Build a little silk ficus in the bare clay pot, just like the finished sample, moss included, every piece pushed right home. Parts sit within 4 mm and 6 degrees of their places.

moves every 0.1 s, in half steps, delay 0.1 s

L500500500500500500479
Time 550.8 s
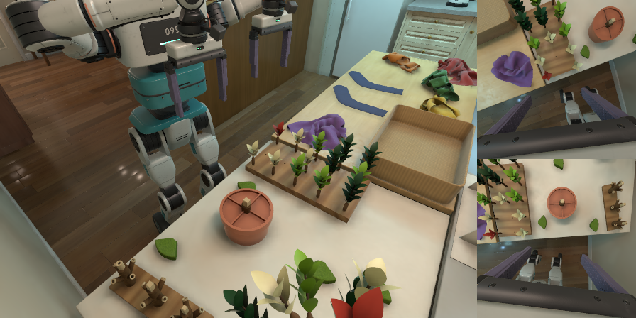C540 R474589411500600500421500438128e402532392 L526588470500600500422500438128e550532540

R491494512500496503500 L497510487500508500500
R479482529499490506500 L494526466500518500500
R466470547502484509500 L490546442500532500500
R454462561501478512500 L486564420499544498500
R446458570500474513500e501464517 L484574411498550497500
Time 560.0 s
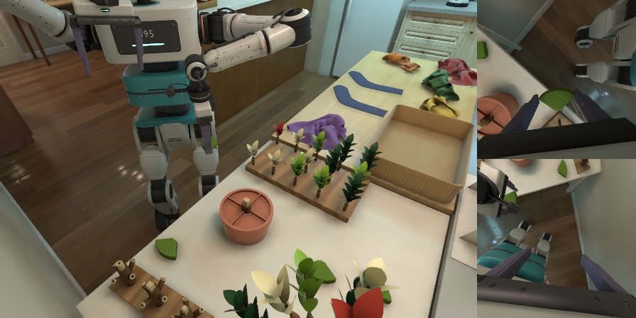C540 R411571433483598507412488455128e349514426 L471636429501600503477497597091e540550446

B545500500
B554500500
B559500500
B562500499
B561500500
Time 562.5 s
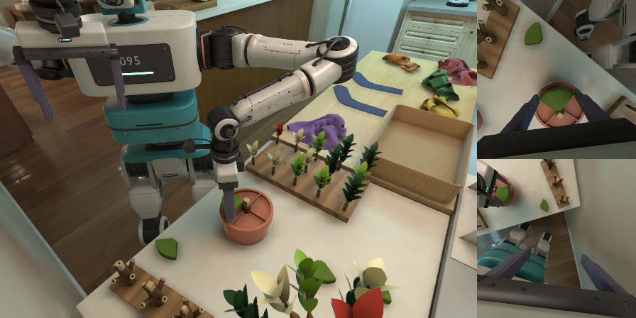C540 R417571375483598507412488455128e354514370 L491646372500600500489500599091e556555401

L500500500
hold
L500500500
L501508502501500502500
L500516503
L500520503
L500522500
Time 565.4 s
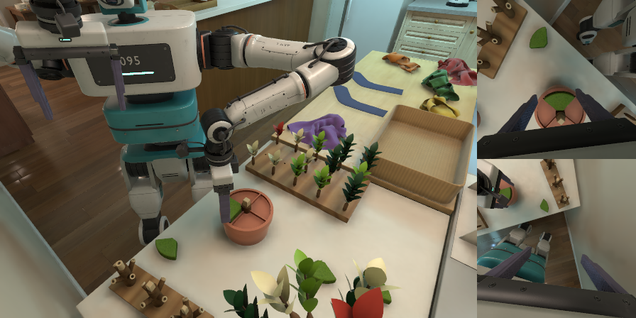C540 R418571376483598507412488455128e355514370 L483645368500600501475499597098e550555393

L404536455503456500500
L404540455501456502500e411526425
L407542458498456501500
L408542460497456500500
L416538464497460500500
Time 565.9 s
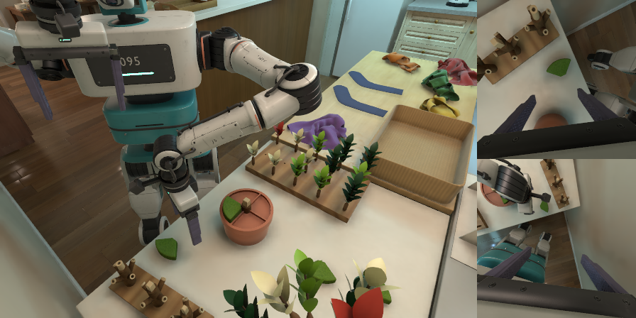C540 R417571375483598507412488455128e355514370 L457656357500600502438499578107e526563373

L430532468498466501500
L449524477498476501500
L464518483496482501500
L477510490496488501500
L488506494498494501500
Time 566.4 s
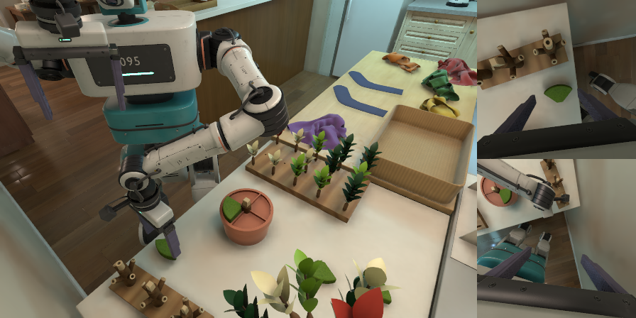C540 R417571375483598507412488455128e355514370 L444662351500600500422500563107e512569368

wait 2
L500500500
hold
L500502500
L498514501
L497526502e492508499
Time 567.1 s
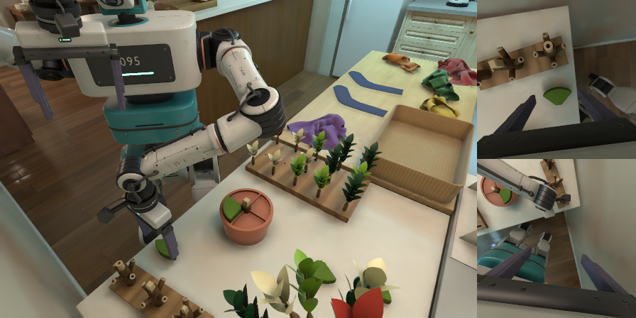C540 R417571375483598507412488455128e355514370 L443663351499600500422500562107e512570368

L498532501499502498500
L500534500
L498532501
L500524500
L500516500
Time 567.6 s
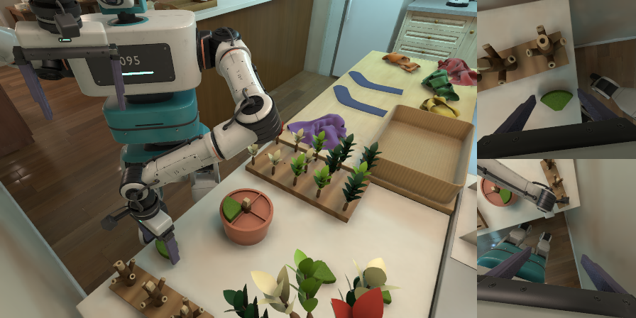C540 R417571375483598507412488455128e354514370 L443671351500600500422500563107e509574368

L500510500
hold
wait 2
L500500500500500500460
L500500500500500500460
L500500500500500500460
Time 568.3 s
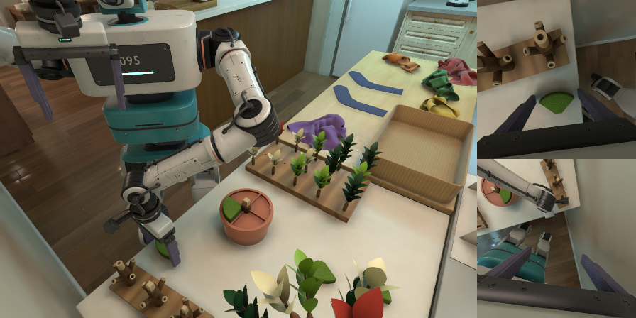C540 R417571375483598507412488455128e354514370 L443673351500600500422500563107e509575368

hold
L500500500500500500460
L500500500500500500490
L500500500500500500490
L500500500500500500490
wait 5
L500488500
L504470499500498500500
L525444496503490500500
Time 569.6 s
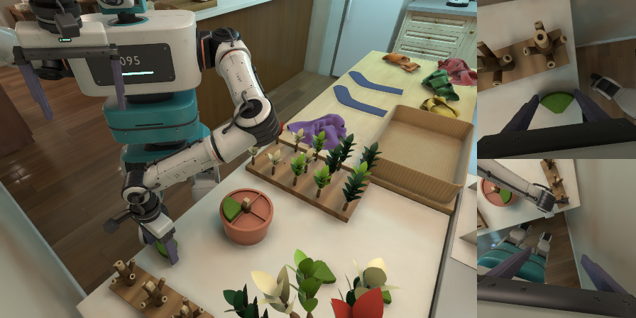C540 R417571375483598507412488455128e354514370 L443671351500600499422500563091e510573368

L552426492504484499500e557450511
L577428488503476500500e573450522
L595442489504468499500e585462535
L604450487504464499500e586466542
L607452488503464500500e582468550
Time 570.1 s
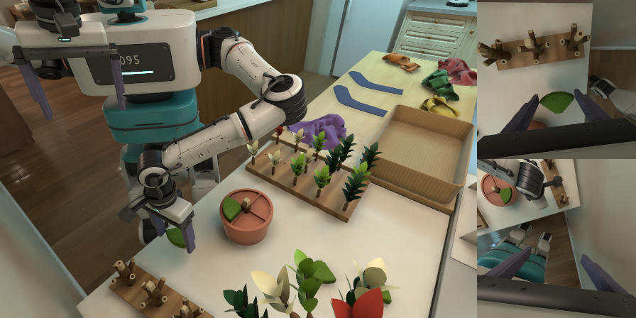C540 R417571375483598507412488455128e354514370 L461654348499600502410499544091e530562375

L608454492503466500500e580472557
L609458496502464499500
L610470508500462497500
L607482523499462498500
L589496540499466498500
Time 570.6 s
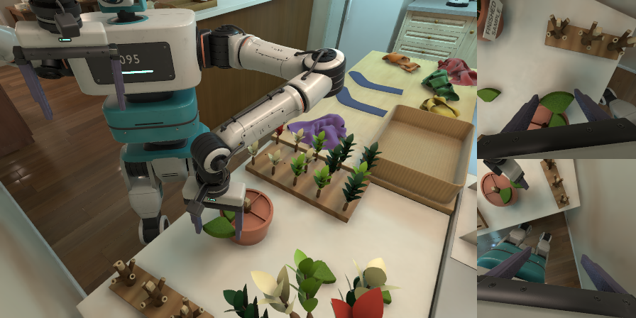C540 R417571375483598507412488455128e354513369 L491643348498600502401498511091e552557394

L567508547498472497500
L542512544499480496500
L523512533500486497500
L512508519
L505504509500496500500
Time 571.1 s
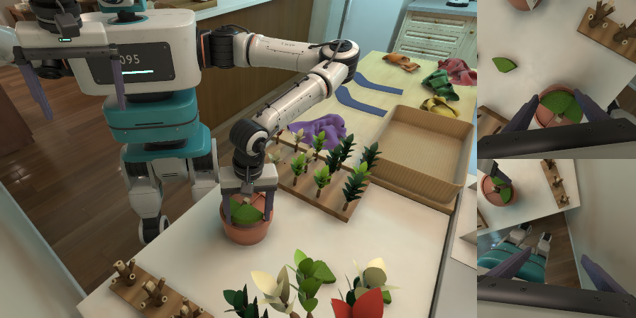C540 R417571375483598507412488455128e354513369 L505645358500600500401500490091e560558407

L502502503
hold
hold
L499508498500502500500
L500518497e494500492
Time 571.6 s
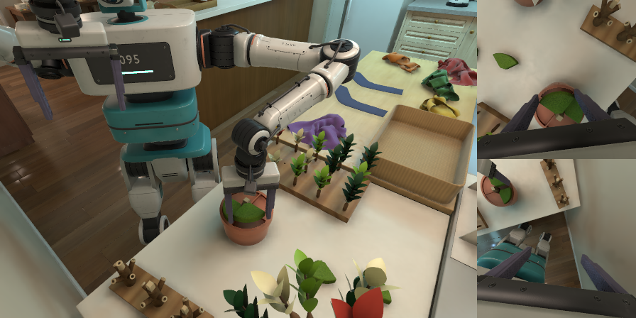C540 R417571375483598507412488455128e354513369 L505646359500600500401500489091e560559407

L502522499
L500520500
L500518500
L500516500
L500510500
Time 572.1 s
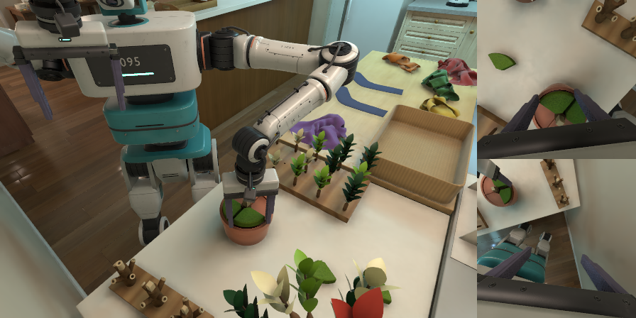C540 R417571375483598507412488455128e355514370 L505651359500600500401500489091e559560406

L500508500
L500506500
L500504500
hold
hold
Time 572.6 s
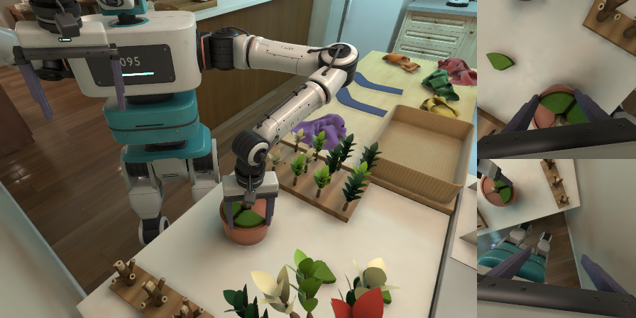C540 R417571375483598507412488455128e355514370 L505653359500600500401500489091e559560405

L500500500500500500500
hold
hold
hold
L500500500500500500510
L500500500500500500507
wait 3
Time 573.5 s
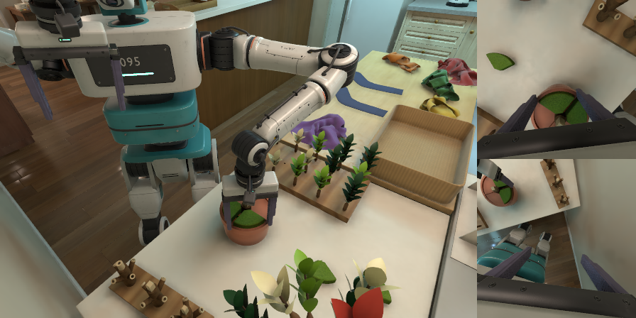C540 R417571375483598507412488455128e355514370 L505653359500600500401500489101e559560405

hold
hold
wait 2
L500490500
L502478499500502500500
L508462491500508500500
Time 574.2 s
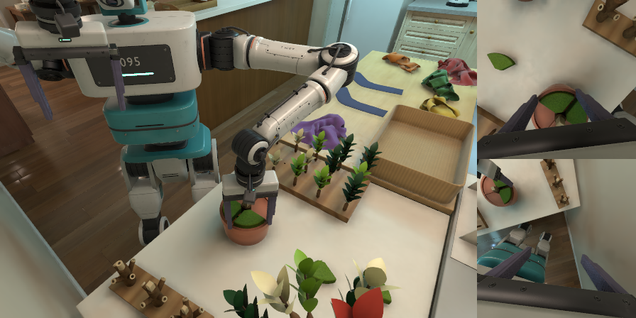C540 R417571375483598507412488455128e355514370 L505650359500600500401500490098e559560406

L522454476499518498500
L550476451495538494500
L575506434495556491480
L586524435497564490500
L587528445499566488500e497504492
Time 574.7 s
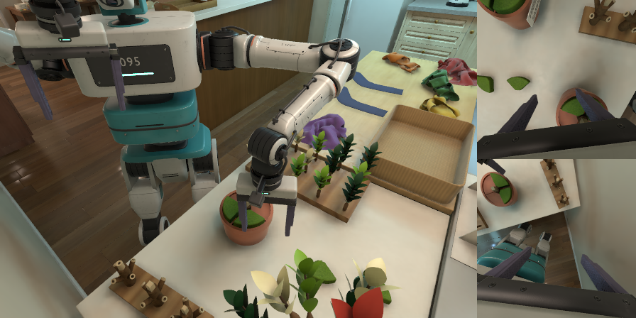C540 R417571375483598507412488455128e355514370 L520647346505600496404506529098e559559407

L586528458500566487500e499504498
L587526468499566486500e501506502
L586526476501566484500e503506508
L585522482502566486500
L585518482503564485500
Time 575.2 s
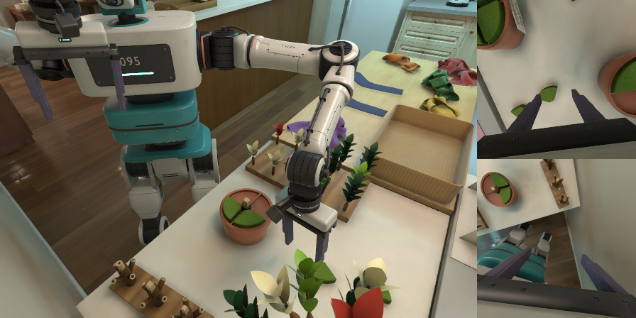C540 R417571375483598507412488455128e354514370 L544654337513599492441514579078e560560408

L585516482505564484500
L584518481506566482500
L584518478508564484500
L584518475509564483500
L580518473511562481500e490504480
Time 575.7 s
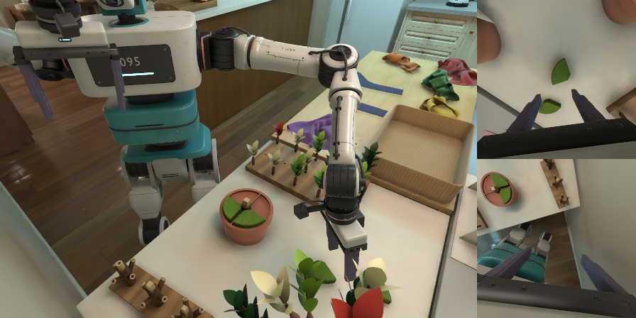C540 R417571375483598507412488455128e355514370 L567659331522597489499512599078e560563407

L572518475511554481500
L560514476509546483500
L545512483507536487500
L532506485504526489500
L519504492502516493500
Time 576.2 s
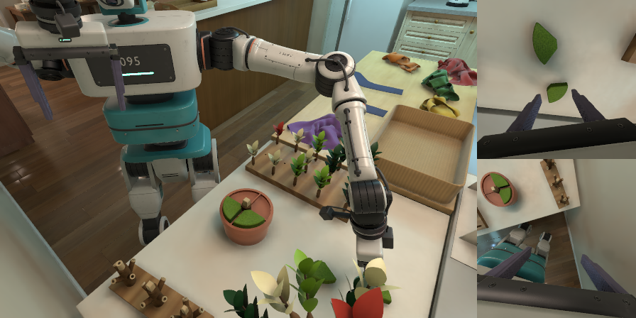C540 R417571375483598507412488455128e355514370 L582662326530594486538501592078e557565402

L511502494502508496500
hold
hold
hold
L502512503
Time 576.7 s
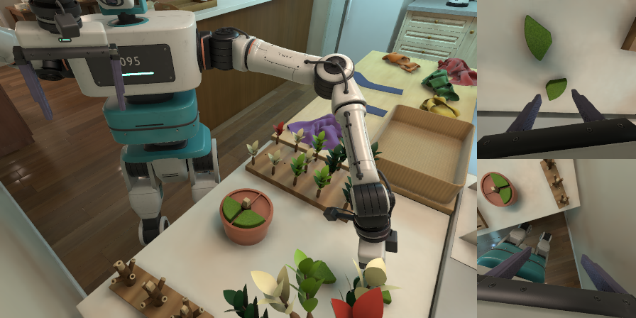C540 R417571375483598507412488455128e355514370 L583663325531594486542499591078e556565401

L504524505498498501500
L504530502
L507528499499498498500
L508526497
L508520497500500500500
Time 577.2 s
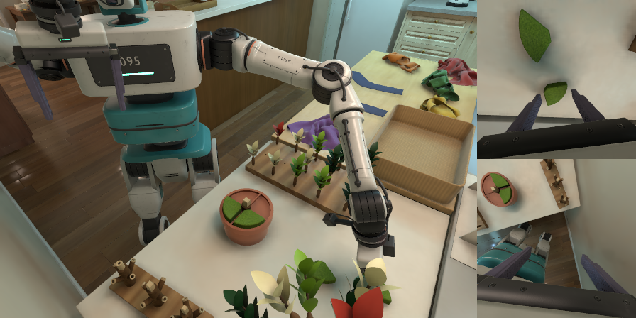C540 R417571375483598507412488455128e355514370 L585670325532594486540500592078e555569400

L503514498
L503506500
hold
hold
L500502500500500500460
L502502499500500500460
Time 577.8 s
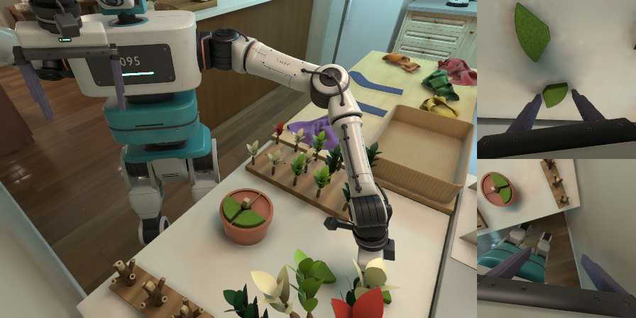C540 R417571375483598507412488455128e355514370 L585672325531594486541500591078e554571399

L500500500500500500460
hold
L500500500500500500460
L502500499500500500490
L500500500500500500490
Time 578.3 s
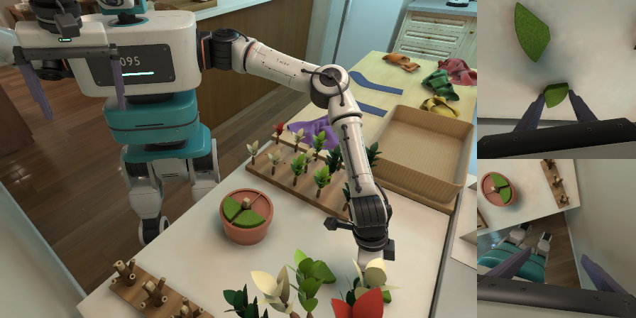C540 R417571375483598507412488455128e355514370 L585672325531594486541500591062e554571399

L500500500500500500490
hold
L500500500
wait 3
L500480500
L496458505500496500500
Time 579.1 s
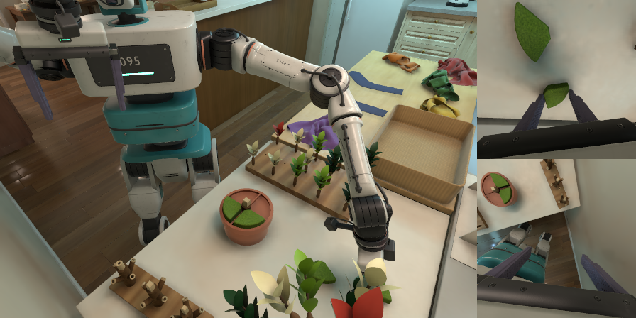C540 R417571375483598507412488455128e355514370 L585670325531594486541500591062e555570400

L470442526501484502500e520454525
L438440551505472504500
L419446568506464505500
L411456577506458505500
L407466582507458502500
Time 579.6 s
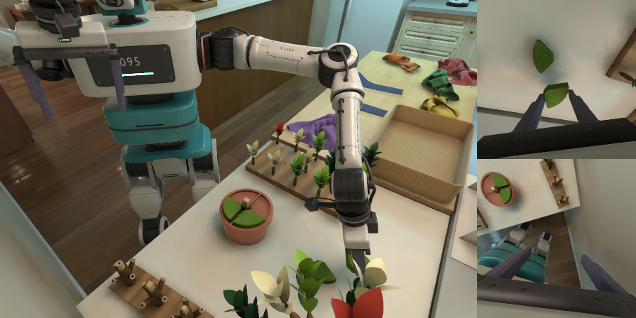C540 R417571375483598507412488455128e355514370 L569656339531595496515499599062e560560409

L405470584507458502500
L405472584506456501500
L405472584504456499500e502486506
L405474587504458499500
L405474587504458499500
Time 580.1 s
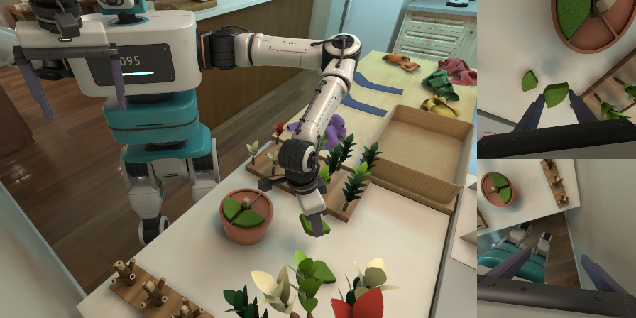C540 R417571375483598507412488455128e355513369 L544648361530595510477497597062e562557413

L405478587503458500500
L402480586503458500500
L399484581504456499500e489492473
L395490574503454498500e481492456
L401500552500456497500e473500445
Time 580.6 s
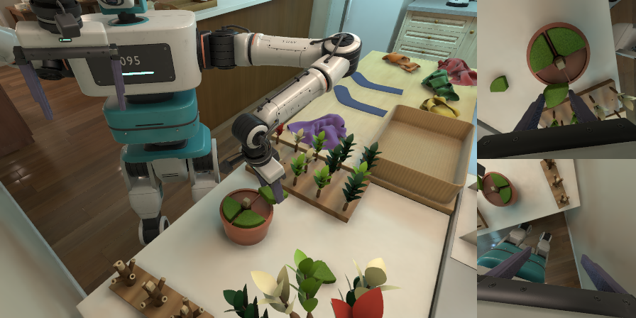C540 R417571375483598507412488455128e355514370 L517642383525594522440497580061e560556408

L414508529500460497500e465504439
L435510510500470497500
L458508498499480498500
L475506494498488501500
L489504496498494501500
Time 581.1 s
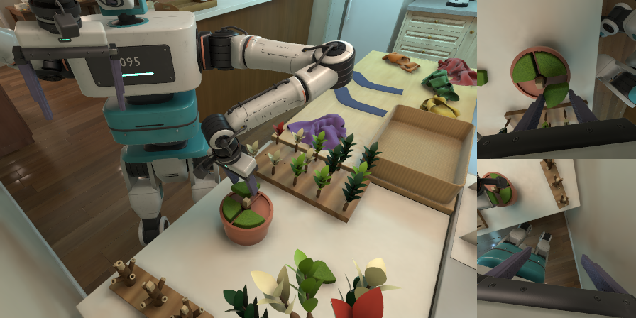C540 R417571375483598507412488455128e355514370 L502644386522594527422500563061e553557396

hold
hold
hold
L500508500
L500518500500502500500
L500522500
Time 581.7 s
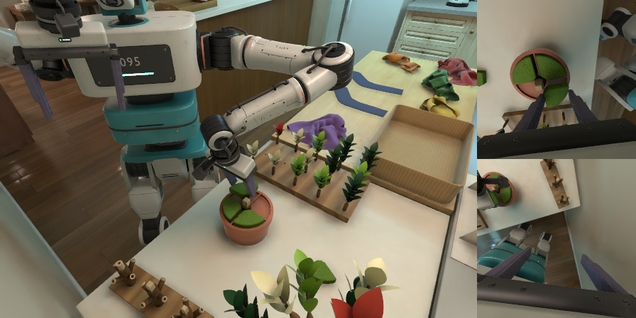C540 R417571375483598507412488455128e355514370 L502646386522594527422500563061e552558395

L500522500
L500518500
L502514499
L500510500
L500508500
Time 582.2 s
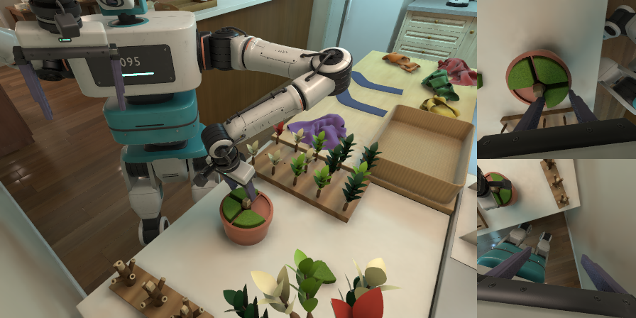C540 R417571375483598507412488455128e355514370 L502651386522594526423500563062e552560395

L499506498
hold
L500504500
hold
hold
L500500500500500500500
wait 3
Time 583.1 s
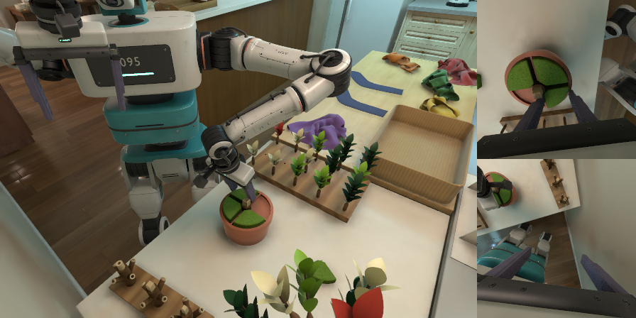C540 R417571375483598507412488455128e355514370 L502651386522594526423501563061e552560394

L500500500500500500510
L500500500500500500508
hold
hold
hold
hold
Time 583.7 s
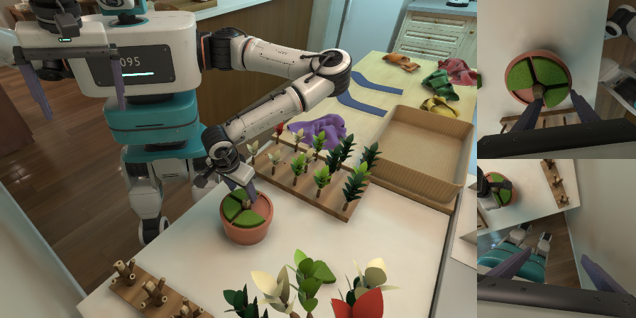C540 R417571375483598507412488455128e355514370 L502651386522594526423501563069e552560394

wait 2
L498492497
L495480494
L494470492
L494466489
L503464475500496500500
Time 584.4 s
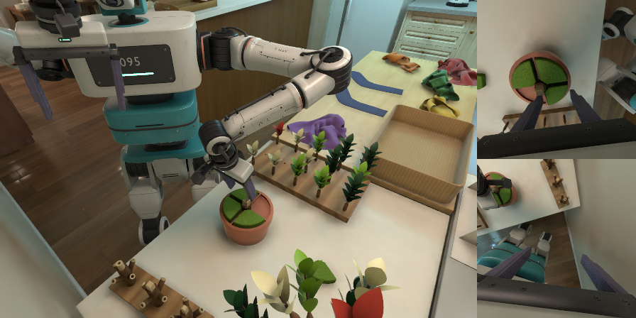C540 R417571375483598507412488455128e355514370 L501646384522594526423501563069e551558394

L514466456498490501538
L523478429495486506500
L529488401493482511500
L534502387490482513500e501498502
L538516386488482514500e496502495
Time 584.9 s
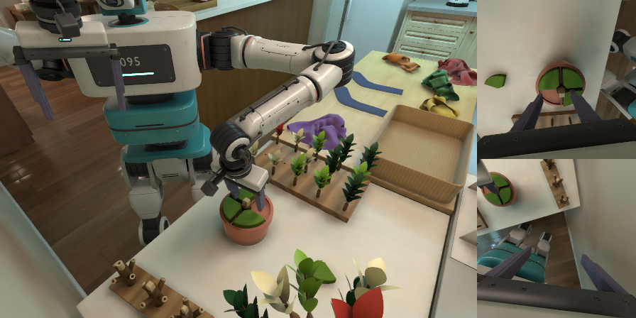C540 R417571375483598507412488455128e355514370 L507641363511596524415497552086e553556396

L550530395484484512500
L562542411483486511500
L578554434482490509500
L591564454482492506500
L599564471485494504500
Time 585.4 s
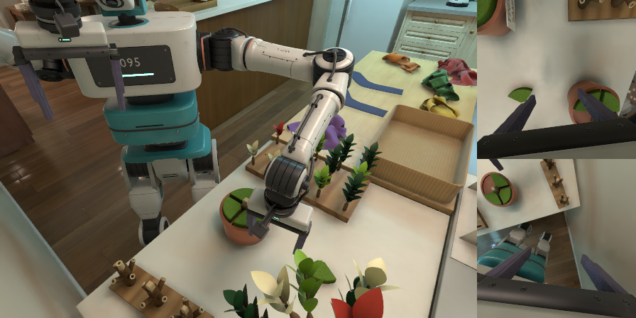C540 R417571375483598507412488455128e355514370 L525652341499599511409494542107e555562399

L601560477487498500500e515522526
L592544472488498497500e506512511
L576528464489498496500
L555516463492498496500
L535510470493498498500
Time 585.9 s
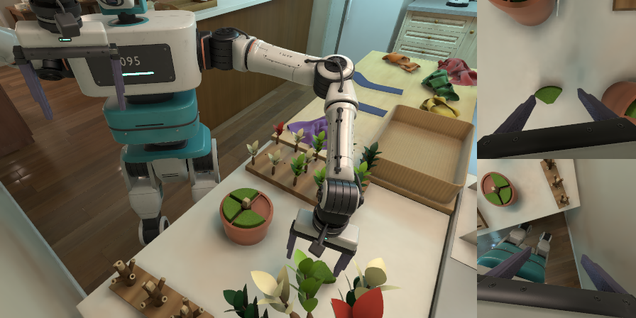C540 R417571375483598507412488455128e355514370 L547663333499600503408498540107e556567400

L521504478
L511502489
hold
L502500499
hold
hold
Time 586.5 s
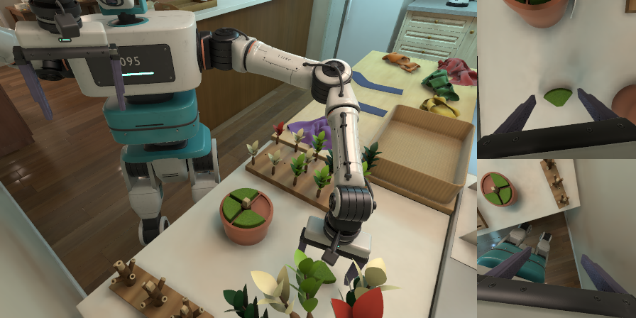C540 R417571375483598507412488455128e355514370 L551663330500600500408500539107e555568399

L498512504
L496524508499498498500
L498532507
L498532504
L498528501
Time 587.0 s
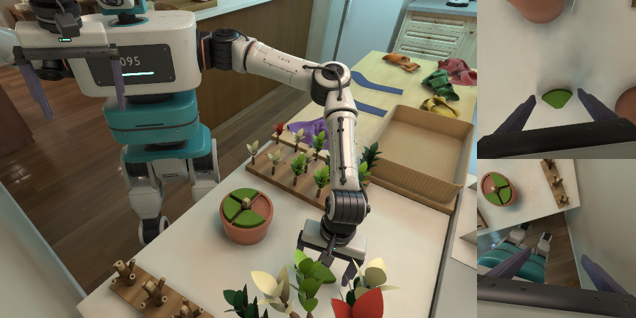C540 R417571375483598507412488455128e355514370 L550669331500600500408500539107e554570399

L500522500
L500514500
L500508500
hold
hold
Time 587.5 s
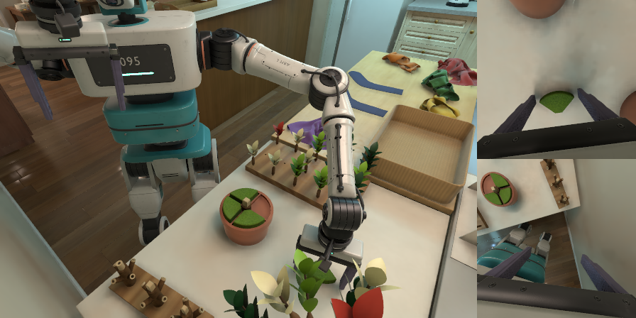C540 R417571375483598507412488455128e355514370 L550673331500600500408500539107e554572398

hold
L499500498500498500460
L500500500500498500460
L500500500500500500460
hold
hold
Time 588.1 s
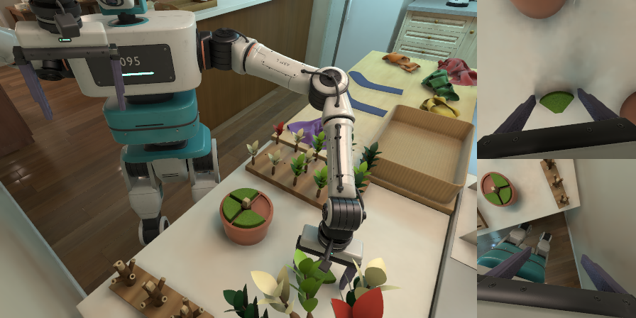C540 R417571375483598507412488455128e355514370 L550673331500600500408500538092e554572398

L500500500500500500460
L500500500500500500490
L500500500500500500490
L500500500500500500490
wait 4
L500482500
L501464504500496500500
L497450522500480503500e523470530
L490442543500460503500e532460548
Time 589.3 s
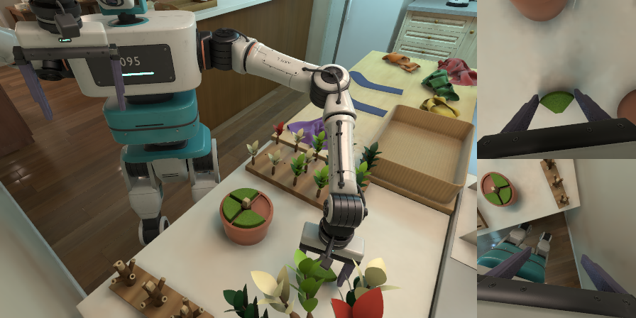C540 R417571375483598507412488455128e355514370 L550668332500600500406501535091e556568402

L482446552500446503500
L476456554502440503500
L474462551502436503500
L472462549503436500500
L471462551501436502500
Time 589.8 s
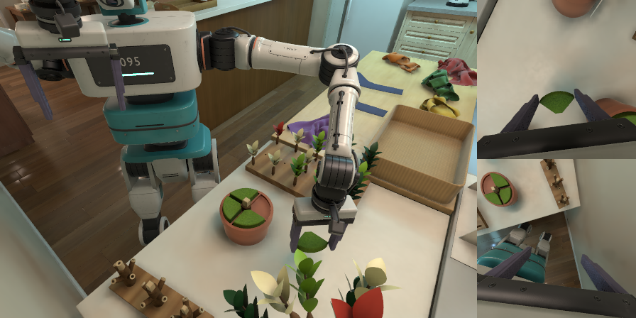C540 R417571375483598507412488455128e355514370 L545655345499600499402499482091e564562416

L471466551501436502500
L469470552501436502500
L469474552501436502500
L467476551501436502500
L465480550501436502500
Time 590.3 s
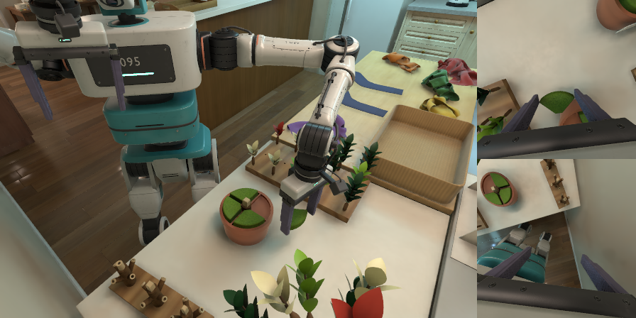C540 R417571375483598507412488455128e355514370 L536646360500600498429499429091e567561429

L460486546503436500500
L456492544503436500500
L455498540503436500500e502496506
L456504534501438502500e503496500
L461510528501448502500e502500496
